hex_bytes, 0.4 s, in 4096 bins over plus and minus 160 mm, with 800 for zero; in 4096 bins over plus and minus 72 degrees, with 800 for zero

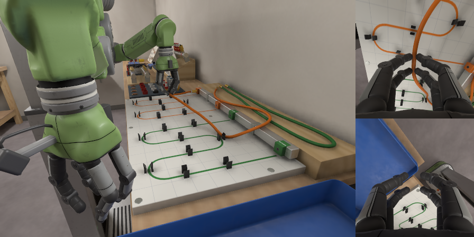R -127 222 215, 0 100 0, -92 0 39, 24, tips 18 -20 147, 18 19 147, -18 20 147, -18 -20 147. L -48 224 819, 2 100 -1, 91 -2 41, 5, tips 19 9 147, 18 -12 147, -18 -12 147, -18 7 148. Base. Camera 299, -1 40 92, 100 3 0

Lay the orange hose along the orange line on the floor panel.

8028067FE800800800CE3800800800800800800800800800800800800CA842F7E07ED7EC9A8FFF800800800800800800800800800800800800800800800
